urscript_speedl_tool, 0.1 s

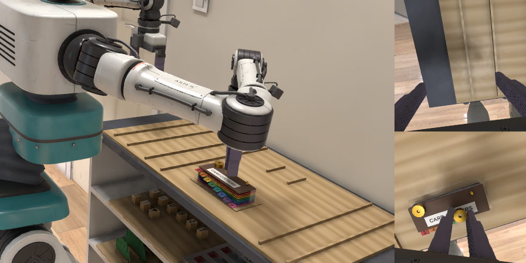R 139 513 1137, -1 100 0, 16 0 -99, 23. L -114 446 1537, 0 100 0, 59 0 -81, 128. Base. Camera 1399, 4 35 94, 99 -11 0

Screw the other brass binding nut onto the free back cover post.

speedl(in_tool([0.073, 0.050, 0.002, -0.01, 0.03, -1.82]), a=5) # right
rq_move(222) # right
speedl(in_tool([0.000, 0.000, 0.000, 0.00, 0.00, 0.00]), a=5) # left
rq_move(0) # left
set_base([0.000, 0.000, 0.00])
